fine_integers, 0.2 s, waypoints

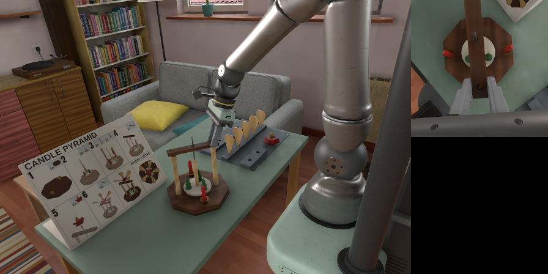R 411 26 190, 19 26 -95, 83 -55 1, 22. Base. Camera -90 644 642, 57 -67 -48, -78 -62 -7
41063,2555,19013,-26143,-14080,-4355,2182,0,0,0

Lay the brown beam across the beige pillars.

41065,2587,17903,-26157,-14085,-4244,13,-1,-13,0
